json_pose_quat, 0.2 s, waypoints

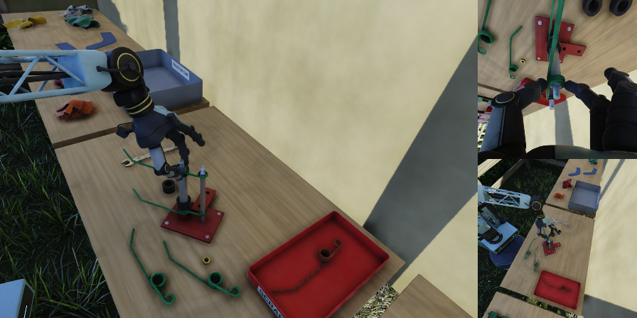R 614 274 214, 41 -14 -90, 48 87 8, 31, tips 0 -30 175, 30 94 176, 0 24 176, -30 94 176. Base. Camera 535 -294 716, 30 71 -64, 94 -33 9
{"arm": {"position": [0.614, 0.274, 0.214], "rotation": [0.222, 0.251, 0.942, -0.015], "gripper": 0.031, "thumb": [0.000, -0.030, 0.175], "index": [0.030, 0.094, 0.176], "middle": [0.000, 0.024, 0.176], "ring": [-0.030, 0.094, 0.176]}, "base": [0.000, 0.000, 0.000]}

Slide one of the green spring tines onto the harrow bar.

{"arm": {"position": [0.615, 0.273, 0.172], "rotation": [0.221, 0.251, 0.942, -0.015], "gripper": 0.016, "thumb": [0.000, -0.009, 0.167], "middle": [0.000, -0.008, 0.162]}, "base": [0.000, 0.000, -0.001]}
